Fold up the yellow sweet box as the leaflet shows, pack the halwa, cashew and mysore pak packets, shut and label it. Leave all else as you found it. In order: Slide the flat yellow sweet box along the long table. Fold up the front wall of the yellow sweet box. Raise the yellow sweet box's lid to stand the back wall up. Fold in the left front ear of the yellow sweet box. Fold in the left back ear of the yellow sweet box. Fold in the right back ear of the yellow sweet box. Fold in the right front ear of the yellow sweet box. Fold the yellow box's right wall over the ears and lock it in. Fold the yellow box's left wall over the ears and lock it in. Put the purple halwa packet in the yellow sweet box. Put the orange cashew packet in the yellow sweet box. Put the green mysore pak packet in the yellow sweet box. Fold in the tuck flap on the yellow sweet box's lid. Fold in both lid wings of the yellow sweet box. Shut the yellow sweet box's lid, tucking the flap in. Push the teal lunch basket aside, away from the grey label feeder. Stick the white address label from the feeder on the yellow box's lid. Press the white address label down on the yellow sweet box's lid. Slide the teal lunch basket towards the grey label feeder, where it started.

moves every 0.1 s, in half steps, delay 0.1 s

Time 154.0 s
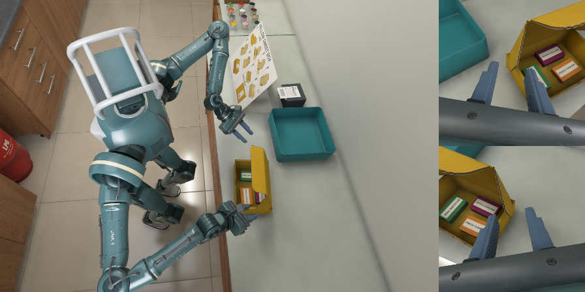C560 R545739316578550538554478419036e440714253 L546741391577550460444520419036e515685482

R531530523e535516509 L531530478e525518465
R536526519 L538524480e516512473
R536522516 L539524481500500500500
R526516511500500500500 L528518486
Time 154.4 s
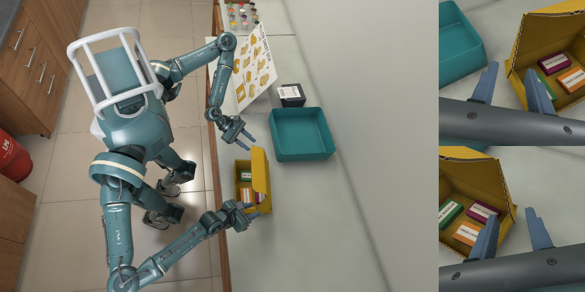C560 R551745321579548538553477419036e448718256 L552746386579547460446522419036e520688475

R514506506 L513506494
hold
hold
hold
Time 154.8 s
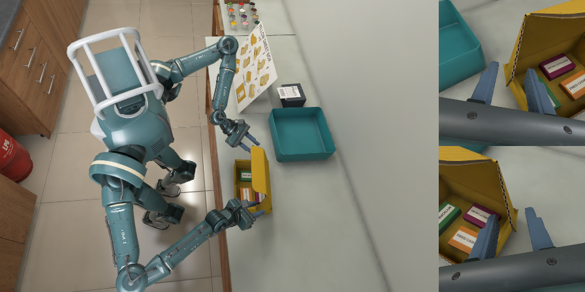C560 R554746322579548538553477419036e450719256 L555748385579547460446522419036e520689474

R499500499500500500464 L500500500500500500464
hold
R500500500
hold
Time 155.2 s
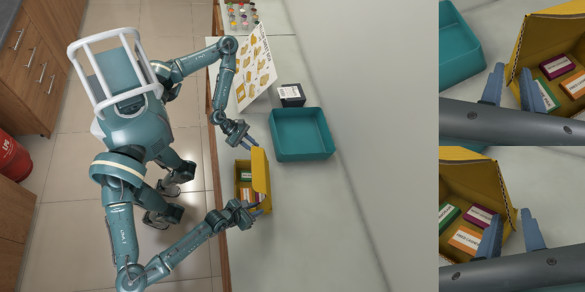C560 R553746322579548538553477419016e450719256 L555748385579547460446522419013e520689474

hold
hold
hold
hold
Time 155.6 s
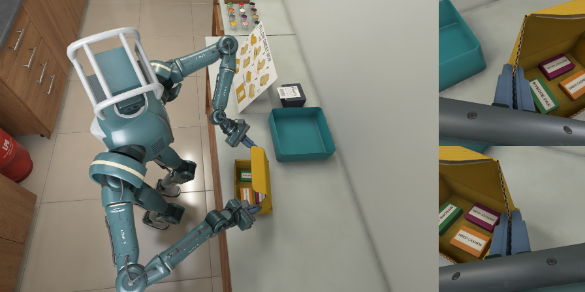C560 R553746322578548539554478419002e450719256 L554748385578547459445521419002e520689475

hold
hold
R503498500499510501500 L506498500500494503500
R507494507504526510500 L513494499497486511500
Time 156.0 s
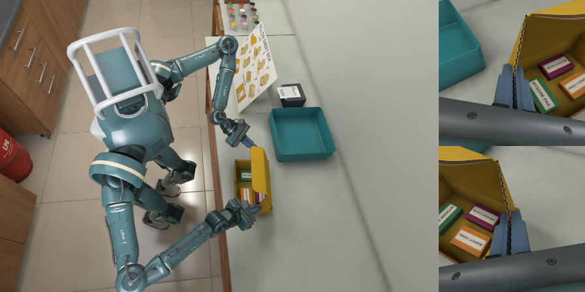C560 R554746322579549538553479418002e450719256 L555748385578547460446520418002e520689475

R508492515508538515500 L520492498495478515500
R506492519508542512500 L523492496492472515500
R506494519508542509500 L522492494491470514500e512488462
R505494517508542506500 L519494494491468514500
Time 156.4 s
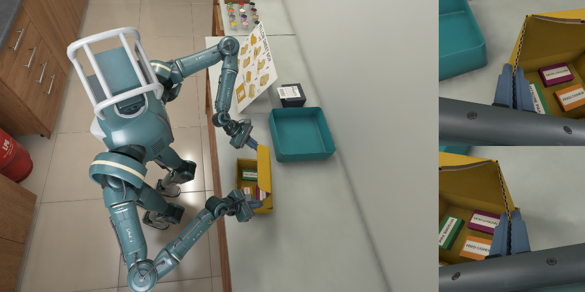C560 R555745326581555519529491405002e460724261 L559746384579554471460509409002e522687469

R503494519507544505500 L516494494491468511500
R503496519505544503500 L510498494491466508500
R503498519506544500500 L505502493490468501500
R500500518507544496500e556518552 L499506493489472494500
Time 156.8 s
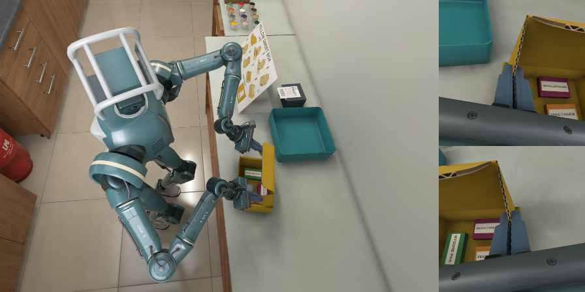C560 R556744331582557497498498400002e472729270 L561746382582556486483500401002e525688460

R493508517506540489500 L492514497490478482500
R484520515503530482500 L483524502492486473500
R474532510499518472500 L477534504494492466500e512538457
R470538505495508464500 L477538507494496466500e510542457
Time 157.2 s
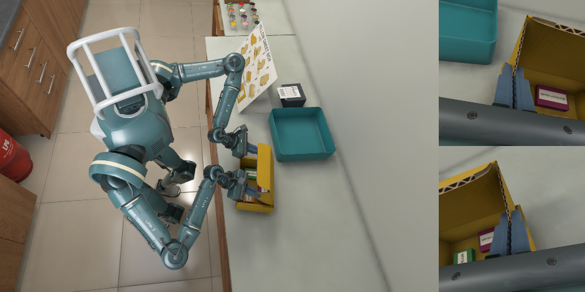C560 R553747334588543480476505403002e476736277 L558749381592538492493496400002e528695451

R472544501492502461500 L478542506493498468500e507550456
R474546501491500460500e476522497 L478544506493498471500e504556459
R483540502492500470500e470536502 L484536506496498480500
R494522500495500488500 L491522505498500494500
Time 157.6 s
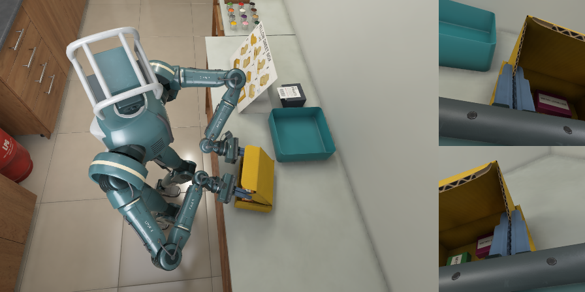C560 R547755335597515479478509403002e468744276 L554756382599513491492494401002e529705441

R499508499 L497512503498500504500
hold
hold
hold
R503506497498502504516
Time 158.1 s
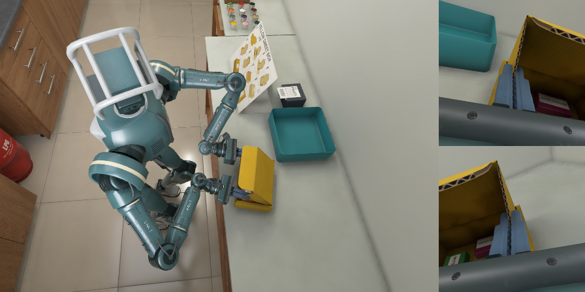C560 R547755335597513479478508403002e467746276 L554756382599512491492493401002e529705441

hold
hold
hold
hold
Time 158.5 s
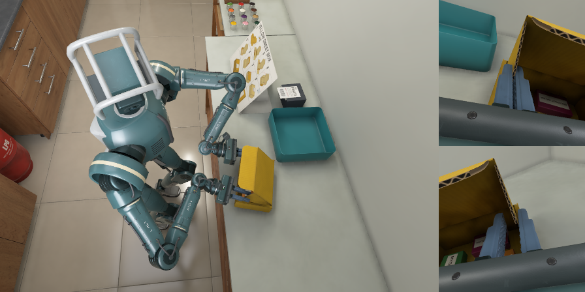C560 R547756335597515478477507403018e467746277 L554756382599512491492493401002e529706441

L499508501
R480496504
R445492514
R434484497500498503500
R451474460500496506500e461464449
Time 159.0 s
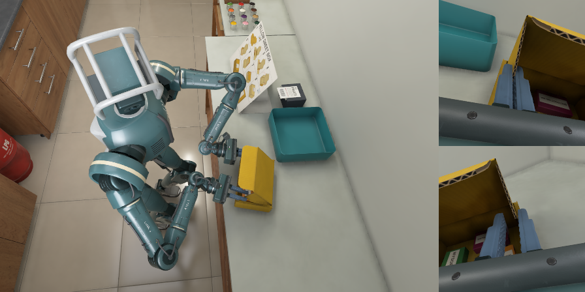C560 R539755336597515479477507403018e464747275 L554756382599512491492493401002e529706441

R486458443499492508500
R522440456498488515500
R541426474497484521500
R541418485499482523500e508420469
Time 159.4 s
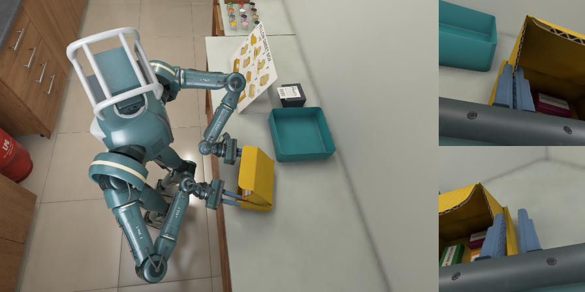C560 R539744327596523485484504401018e459732264 L554756382599512491492493401002e529706441

R526422499499482523500e514426480
R510432520499482523500e524440494
R497450548499482523500
R488470574499484520500
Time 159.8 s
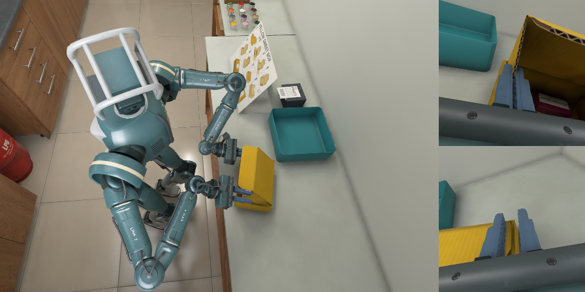C560 R543728328592538497497501400018e465719263 L554756382599512491492493401002e529706441

R490490589499488514500
R500502591499494508500
R506512591498496504500e581508573
R509518591e574504574
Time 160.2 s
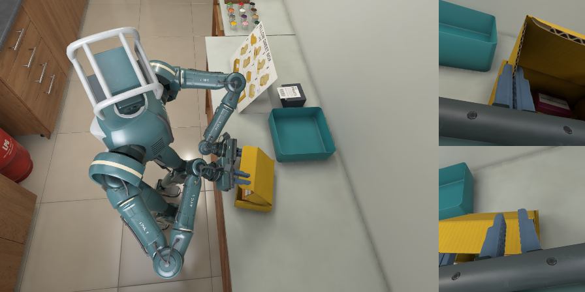C560 R542727349588547504505500400018e482720275 L554756382599512491492493401002e529706441

R505532578
R500554551
R497554527
R498530510
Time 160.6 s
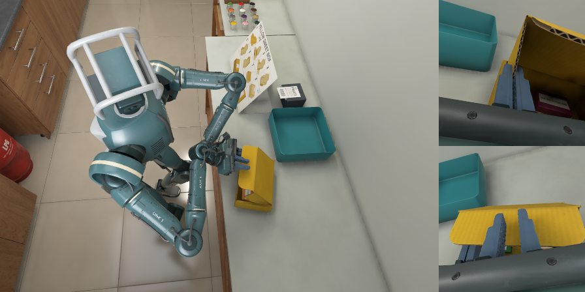C560 R542735361588547504505499400018e489725285 L554756382599512491492493401002e529706441

hold
hold
R500500500
L500500500500500500500
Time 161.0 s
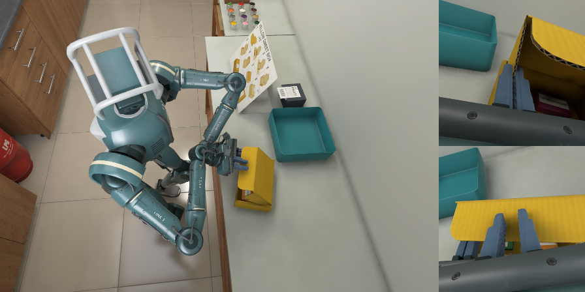C560 R542737361588547504505500400018e489726286 L554756382599512491492493401002e529706441

hold
hold
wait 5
R500504500500500500482 L500500500500500500516
R500506500 L496500501
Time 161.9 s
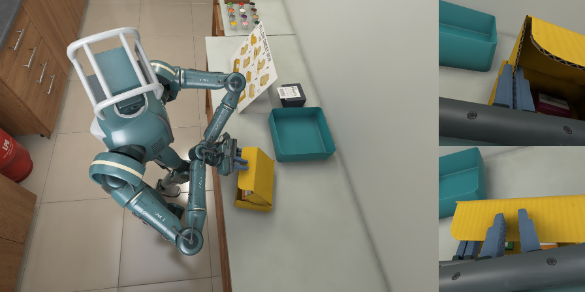C560 R542737361588547504505500400017e489726285 L554756382599512491492493401002e529706441

R499508501 L479500503498500504500
L461500505500500506500
R500504500 L450500504498502504500e500488473
R501504501 L455498513501502501500e494432430
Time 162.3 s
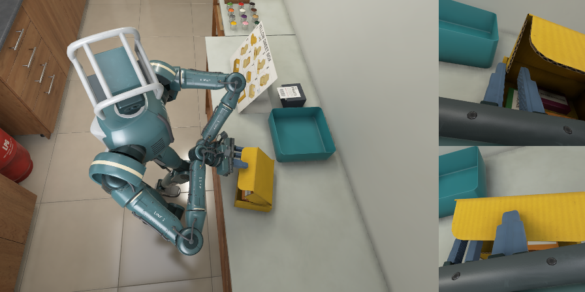C560 R542738361588547504505500400000e489727286 L548756383598515491492493401018e529705439

L477492547507506502500e498428489
L507490574515514505500e499452584
L538494570523526514500e488452647
L561494545532536517500e468442660
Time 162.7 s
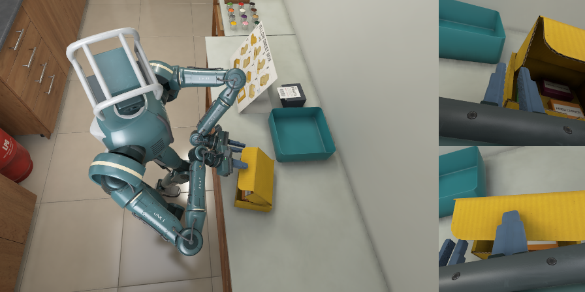C560 R542738362588547505505500400000e489727286 L546755394597520484484500401018e528692451

L571494528539542519500e448444656
L574496526540544521500e435456641
R499504501 L574498526540546521500e434466615
R499508501 L571498520540546521500e446468575
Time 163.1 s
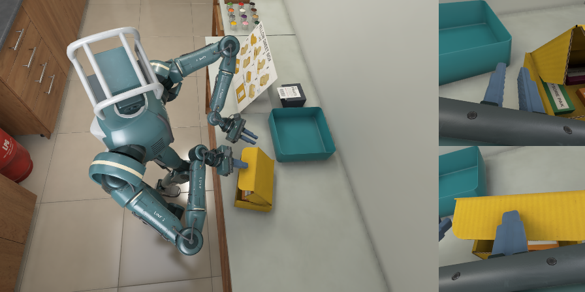C560 R542738362588547505505500400000e489727286 L561754401585540465454521414018e515683480

R498510504 L565500501540546521500e472456517
R498510504 L553502482537544521500e496444466
R500508503 L537500472529534517500e509452450
R500506503 L524498470521524511500e511468453
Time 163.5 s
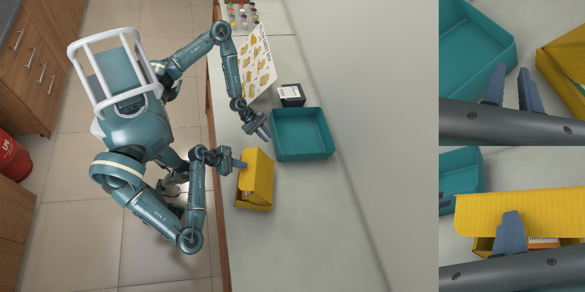C560 R541740362588547504505500400000e489728286 L574754400564562455427533440018e513673478

L517502474518520511500e514480456
R500504503 L517504474518518511500e514484456
R500504503 L517502474516518509500e513486454
L517504477515518508500e511492458
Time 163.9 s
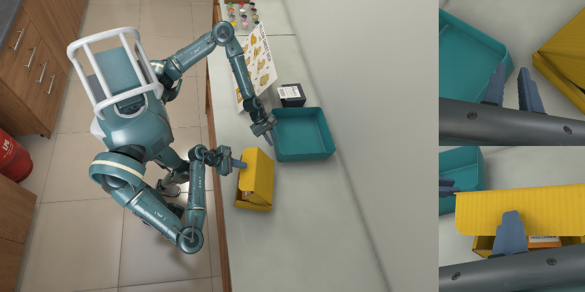C560 R541741363588547504505500400000e489728287 L578754395552573455417533456018e515669468

R500504500 L518502478514518506500e512500468
R500504500 L517502477515516508500e518522484
R500504503 L515502478515516508500e521540497
R500504503 L517502477518520508500e524552494
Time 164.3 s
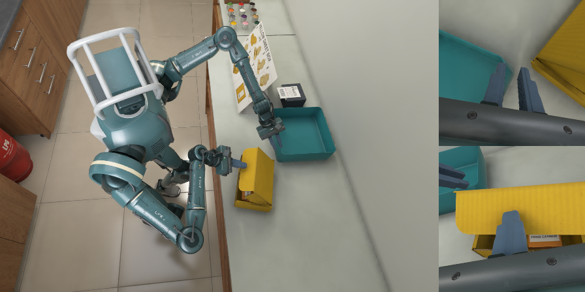C560 R541741363588547504505500400000e489728287 L582754390543580458410532470018e519673464

L529502466528530513500e533560462
L534506451534538518500
L516518430529534517500
L498526419522526515500
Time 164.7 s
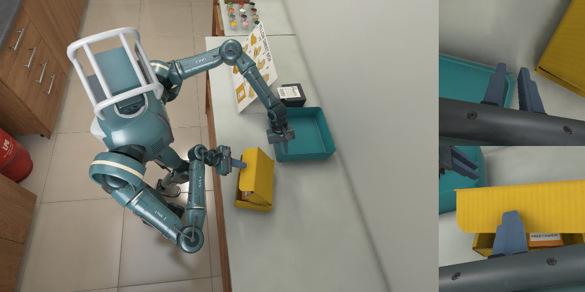C560 R541742363588547505505500400000e489729287 L588756378522592468403524501018e526685450

L487532416519520512500
L483536421515516511500e501536392
L484546442510510505500
L488552468504506499500
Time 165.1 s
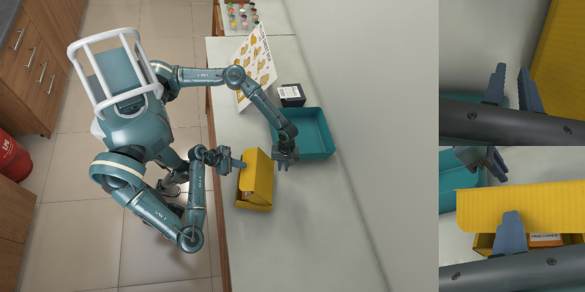C560 R541742363588547505505500400000e489729287 L585762363511596476402515514018e527693429

L491552490502502496500
L494542500500500494500
L496524501
hold
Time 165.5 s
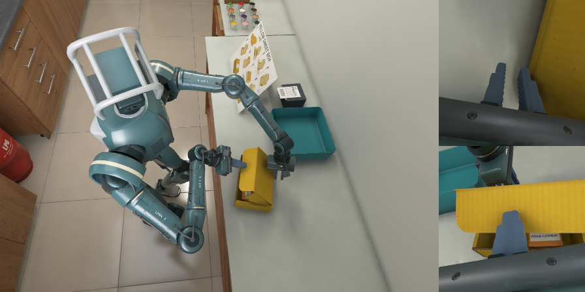C560 R541742363588547504505500400000e489729287 L583772361514596477403517516018e528697428

hold
hold
R501504501 L500504500500500500482
R502516514 L491504502500500503500
R505528527 L484504503500498506500
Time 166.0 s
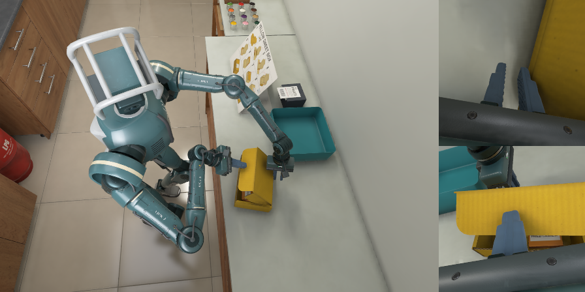C560 R541743364588547504505500400000e489729288 L582772361512597478403516516007e528697428

R510528523 L486502502
R515526508 L490500501497500497500
R514526501 L494500500498500494500
R513532499 L496502501499498490500
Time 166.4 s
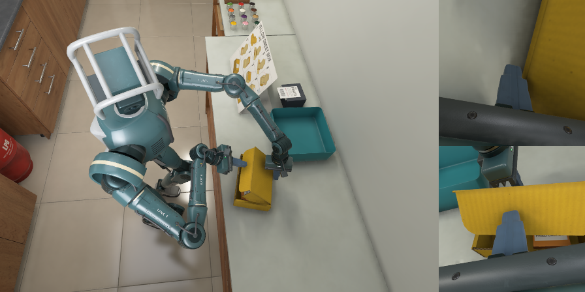C560 R543748367588547504505500400000e490733291 L580772362512597477403516516000e528696430

R506542500e492514497 L500502500498498480500
R504552499e490518498 L504500499496498471500e500474524
R507540496 L504502499495500473500
R512522495 L501504499496500480500e501488513
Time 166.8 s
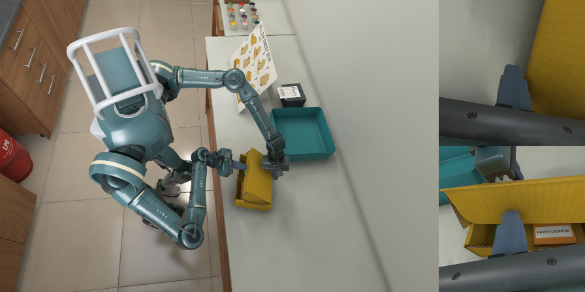C560 R543757367588547505505500400000e488736290 L580772362526593475406530515000e528691434

R510510496 L503506500497498481500
R504510496 L504506499496498480500e501496510
R499508499 L507506499496500480500
R494508500 L506510498496500480500
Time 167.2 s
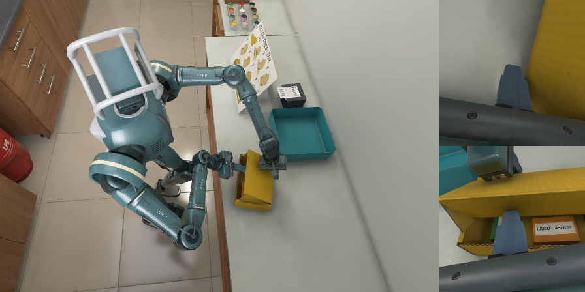C560 R544760367588547505505500400000e487737290 L581772361538588473411543515000e528690436

R490508501 L507508499494498478500e498492504
R487508501 L506508500494500478500e501500507
R494504500 L506510500
hold
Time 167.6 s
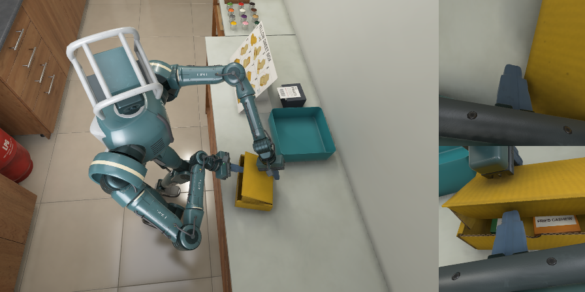C560 R541762368588547505505500400000e486739290 L582771361548583472416553514000e527688436

hold
R483492499 L488512511498484491500e504514510
R462486496 L473512518497472484500e506524516
R461478484 L478516514495478483500e506530516
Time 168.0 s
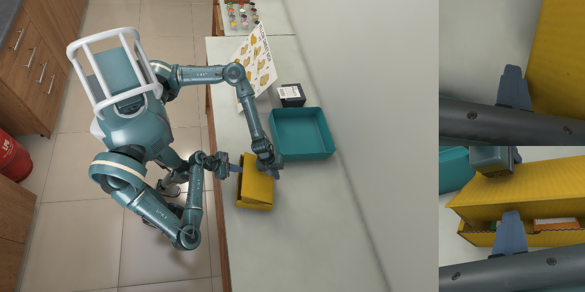C560 R537761367588548505505500400000e486739290 L580771363555580477418557506000e528690438

R475472466 L497518505497490484500e505530506
R484474455 L513520502497496484500
R490474450 L518522503498498486500
R493474450 L518528503499498490500
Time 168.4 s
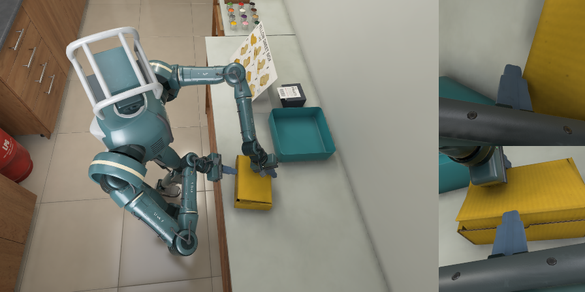C560 R532756360588547505505500400000e481736282 L580771363563574478424565502000e528693439

R496478453e473470457 L518534503
R499488472 L514534504
R502498490
R504502499 L505534503
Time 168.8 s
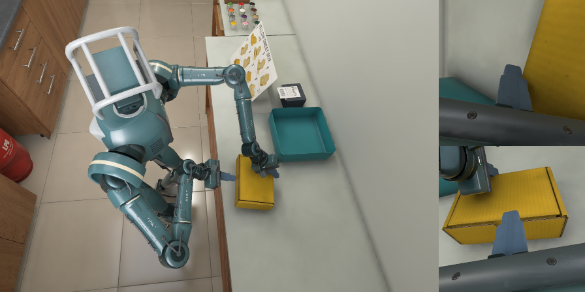C560 R530751353588547505505500400000e477732276 L582771363565572478426567502000e528694438

hold
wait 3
R509504498
R510504499
hold
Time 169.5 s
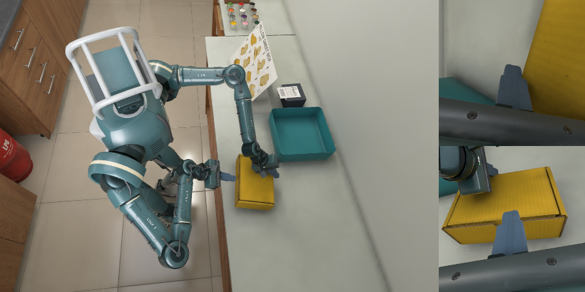C560 R531752353588547504505500400000e477732276 L582771363565572478426567502000e528694438

hold
R507502493500502503528 L505530503
R518498466501506507500 L505520503
R526492436503512513500 L505506503
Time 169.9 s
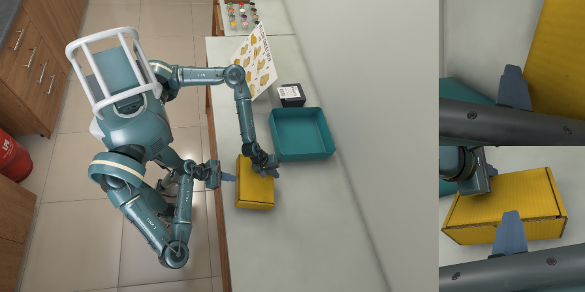C560 R532752352588548504504500400003e476731274 L582771363565573478426567502000e528694438

R522488419505514514500 L505496503
R511488416505516514500e455460452 L505486503
R499488415505516514500 L503478503
R495488413505516517500 L499466501
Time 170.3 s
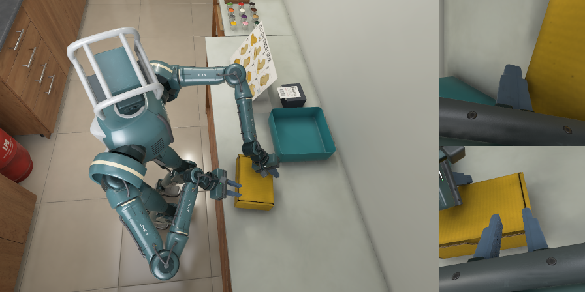C560 R536749335582557496493503400028e467723264 L582769364565573478426567502000e528692439

R504494417505514517500 L489438502e492456512
R518498420505514514500 L480414504499500501500e486438523
R526498424505516514500 L460412509495502510500e482438537
R530500425503516516500 L439424509491504516500
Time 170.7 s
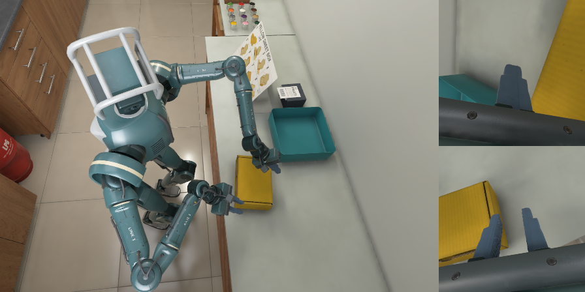C560 R538748317574566490482505402028e458717259 L579755364565573477425566501000e525681445

R533500425503516516500 L422434508486504523500
R531500424503516516500 L413444508484504527500
R531500424505516514500 L406456503483506529500e481476554
R531498424505514514500 L401468500481506530500e483484547
